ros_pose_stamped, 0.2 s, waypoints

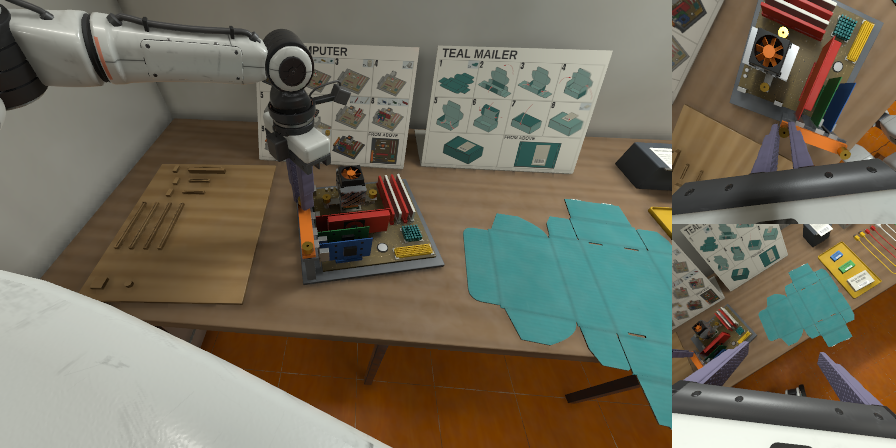R 369 -219 389, 42 3 -91, -34 -92 -19, 128. L 489 254 119, 0 0 -100, -48 -88 -1, 18. Base. Camera 141 31 529, 59 26 -77, 40 -92 0
right_pose: {position: {x: 0.3689, y: -0.2189, z: 0.3892}, orientation: {x: -0.957, y: 0.190, z: -0.210, w: 0.055}}
right_gripper: {position: 0.1280}
left_pose: {position: {x: 0.4893, y: 0.2542, z: 0.1187}, orientation: {x: -0.969, y: 0.246, z: -0.001, w: 0.003}}
left_gripper: {position: 0.0177}
base: {forward: 0.0000, left: 0.0000, turn_left: 0.000}

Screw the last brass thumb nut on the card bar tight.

right_pose: {position: {x: 0.3688, y: -0.2189, z: 0.3892}, orientation: {x: -0.957, y: 0.190, z: -0.210, w: 0.055}}
left_pose: {position: {x: 0.4889, y: 0.2557, z: 0.1185}, orientation: {x: -0.879, y: 0.477, z: -0.002, w: 0.002}}
left_gripper: {position: 0.0120}
base: {forward: 0.0006, left: 0.0000, turn_left: 0.000}
